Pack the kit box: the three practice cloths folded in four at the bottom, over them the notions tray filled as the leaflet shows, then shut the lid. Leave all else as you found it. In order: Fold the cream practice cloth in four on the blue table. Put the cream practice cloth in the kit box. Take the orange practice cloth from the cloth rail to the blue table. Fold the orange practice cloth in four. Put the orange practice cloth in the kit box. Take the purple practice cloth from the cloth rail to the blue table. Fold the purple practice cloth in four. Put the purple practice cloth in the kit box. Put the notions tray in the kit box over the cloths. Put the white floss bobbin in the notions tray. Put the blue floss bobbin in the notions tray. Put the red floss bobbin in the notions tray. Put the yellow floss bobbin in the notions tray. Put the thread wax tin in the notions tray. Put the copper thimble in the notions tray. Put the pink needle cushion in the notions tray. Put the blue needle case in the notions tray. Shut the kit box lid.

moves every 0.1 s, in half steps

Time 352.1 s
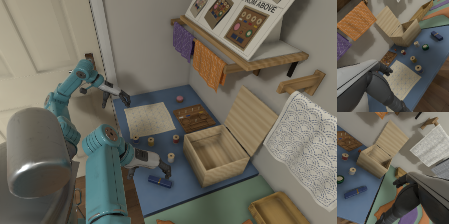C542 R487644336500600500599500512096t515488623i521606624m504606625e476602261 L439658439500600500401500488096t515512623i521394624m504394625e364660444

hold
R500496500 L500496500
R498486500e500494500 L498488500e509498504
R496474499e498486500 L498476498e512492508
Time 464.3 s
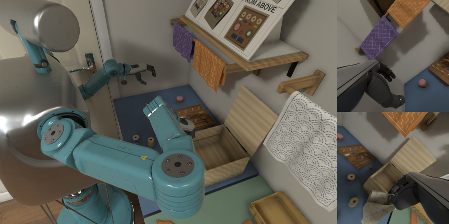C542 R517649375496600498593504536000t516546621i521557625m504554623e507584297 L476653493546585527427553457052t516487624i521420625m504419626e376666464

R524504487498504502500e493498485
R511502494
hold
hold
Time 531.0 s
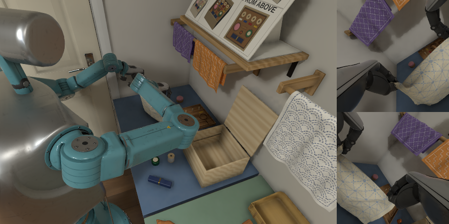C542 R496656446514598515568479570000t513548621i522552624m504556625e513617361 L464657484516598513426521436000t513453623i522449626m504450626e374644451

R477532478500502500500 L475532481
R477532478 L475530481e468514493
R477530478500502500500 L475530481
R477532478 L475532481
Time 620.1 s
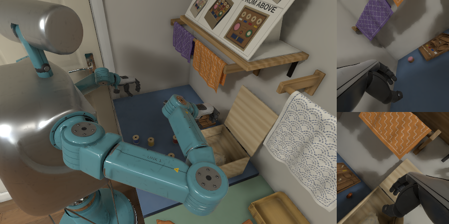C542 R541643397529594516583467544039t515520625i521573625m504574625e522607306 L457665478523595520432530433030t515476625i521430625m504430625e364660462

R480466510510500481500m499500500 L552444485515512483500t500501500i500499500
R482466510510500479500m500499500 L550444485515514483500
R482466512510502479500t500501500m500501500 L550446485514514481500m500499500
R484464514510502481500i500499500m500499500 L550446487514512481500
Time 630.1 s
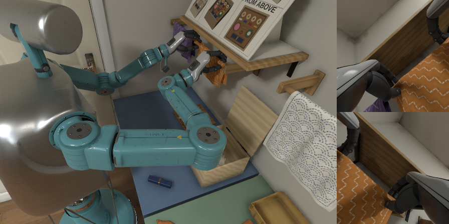C542 R551590422589526538524403510014t515532624i521560625m504561625e526601331 L534590466592525529476597492012t515467624i522440625m504439624e423641459

Rt501508498i500496499m500498499
Rt501510498
Rt501511497i500495498m500497499
Ri500494498
Rt501509498i500496499
Rt500507498i500498500m500499500
hold
Ri500497499m500498500
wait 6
L504502501500498500500
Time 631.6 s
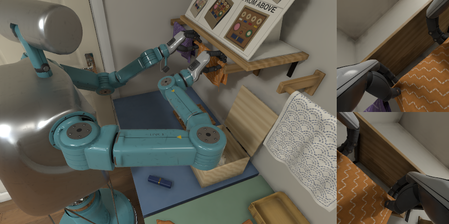C542 R551590422589526538524403510013t515531624i521559625m504560625e526601331 L534590466592525529476597492012t515467624i522440625m504439624e423641459

hold
hold
hold
hold
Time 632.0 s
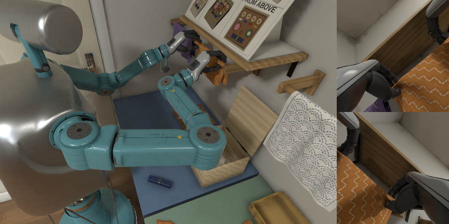C542 R551590422589526538524403510013t515531624i521559625m504560625e526601331 L534590466592525529476597492012t515467624i522440625m504439624e424641459

hold
L505502503
hold
hold
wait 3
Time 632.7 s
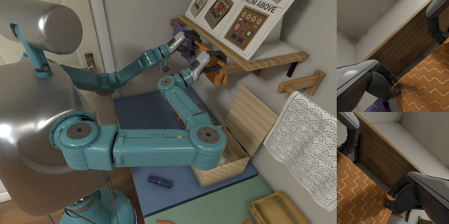C542 R551590422589526538524403510013t515531624i521559625m504560625e526601331 L534590466592525529476597492012t515467624i522440625m504439624e424641459

hold
hold
hold
hold
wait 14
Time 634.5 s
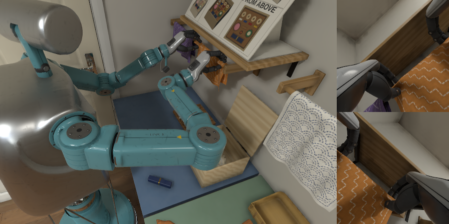C542 R551590422589526538524403510013t515531624i521559625m504560625e526601331 L534590466592525529476597492012t515467624i522440625m504440624e424641459

hold
hold
hold
hold
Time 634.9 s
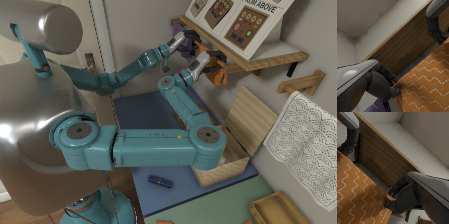C542 R551590422589526538524403510013t515531624i521559625m504560625e526601331 L534590466592525529476597492012t515467624i522440625m504440624e424641459

hold
hold
hold
hold
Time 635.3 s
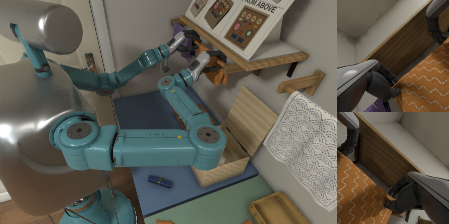C542 R551590422589526538524403510013t515531624i521559625m504560625e526601331 L534590466592525529476597492012t515467624i522440625m504440624e424641459

hold
hold
hold
hold
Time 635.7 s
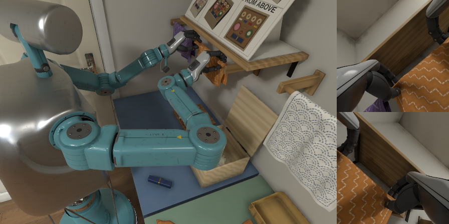C542 R551590422589526538524403510013t515531624i521559625m504560625e526601331 L534590466592525529476597492012t515467624i522440625m504440624e424641459

hold
hold
hold
hold
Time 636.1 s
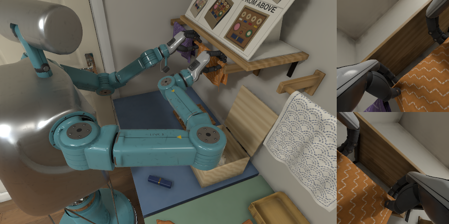C542 R551590422589526538524403510013t515531624i521559625m504560625e526601331 L534590466592525529476597492012t515467624i522440625m504440624e424641459

hold
hold
hold
hold
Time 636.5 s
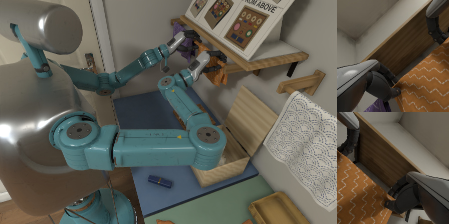C542 R551590422589526538524403510013t515531624i521559625m504560625e526601331 L534590466592525529476597492012t515467624i522440625m504440624e424641459

hold
hold
hold
hold
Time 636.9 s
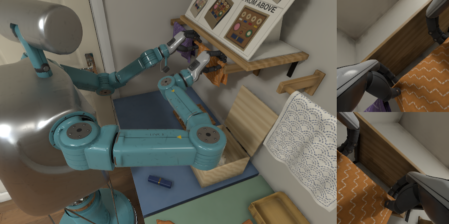C542 R551590422589526538524403510013t515531624i521559625m504560625e526601331 L534590466592525529476597492012t515467624i522440625m504440624e424641459

hold
hold
hold
hold
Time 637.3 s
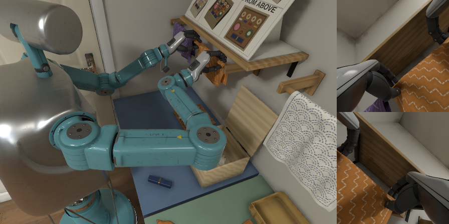C542 R551590422589526538524403510013t515531624i521559625m504560625e526601331 L534590466592525529476597492012t515467624i522440625m504440624e424641459

hold
hold
hold
hold
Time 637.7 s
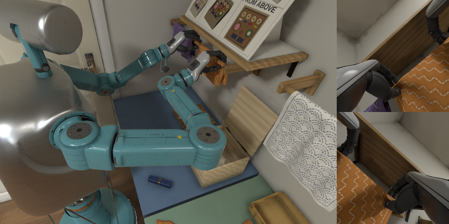C542 R551590422589526538524403510013t515531624i521559625m504560625e526601331 L534590466592525529476597492012t515467624i522440625m504440624e424641459

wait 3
R502502500 L502500502
hold
R502500500
R500500500 L500500502
hold
R500500500 L500500500
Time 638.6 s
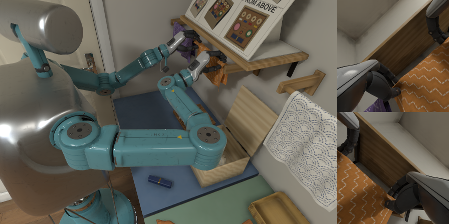C542 R551590422589526538524403510013t515532624i521559625m504560625e526601331 L534590466592525529476597492011t515466624i522440625m504440624e423641459

R500500498 L500500500
R498500498 L500500500
L498500500i499503499
hold
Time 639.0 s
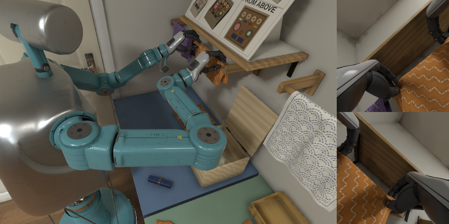C542 R550590422589526538524403510010t515533624i521558624m504560625e526601331 L533590466592525529476597492008t515464624i521442625m504440624e423641459

R500500500
R498500500 L500500500t501495499i500503499m500501500
R498498498t501506499 Lt501494498
Rt501506499i500498500 L500498500t501496499
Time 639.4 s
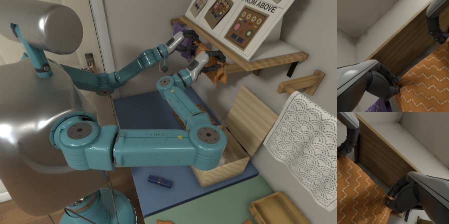C542 R550590422589526538524403511007t515536623i521557624m504560625e526601331 L533590466592525529476597492004t515461623i521443624m504441624e423641459

Rt501506499i500497500m500497499 L500498500t501495499i500503499m500501500
R500500500t501507498i500497499 L500500500t500495499
Rt501509498i499496499m500497499 L498500500t500494498i500504499m500502500
R500500500t501509497i499496499m501497499 Lt501493498i500505499
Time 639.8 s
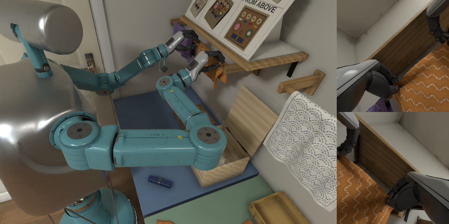C542 R549590422589526538524403511001t516539623i521554624m504557624e526601331 L533590466592525529476597492001t516459623i521444624m504442624e423641460

R500498498t501509497i500496499 L500500500t501493497i499506498m500502499
Rt501510496i500494498m500497499 L500500498t501492497i499507498m500502499
R500500500t501511496m500497499 L498500498t501491496i499508497m500503499
R498500500i499493497 Lt501491497
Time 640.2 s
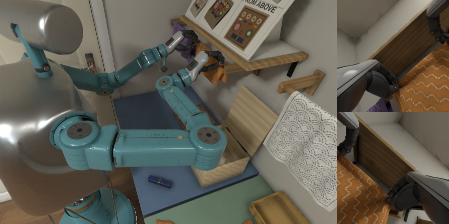C542 R549589421589526538524403510000t516541623i521554624m504555624e526601331 L532589466592525529476597492000t515458622i521444625m504444623e423642460

L498500500
R498500498 L498500500
R498500498m500498499 L498500500t501490497
R498500498 L498500500
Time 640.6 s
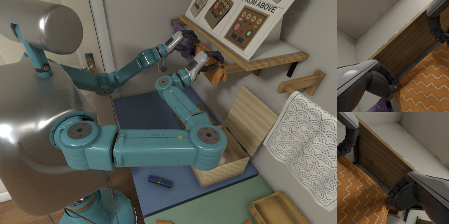C542 R549589421589526538524403510000t515541623i520554624m504554624e526601331 L532589466592525529476597492000t515457622i521444625m504445623e422642460

L498500500i500509497m500501500
R498500500 L498500498
R498500498 L498500498m500502500
L498498498t501490496i499510497
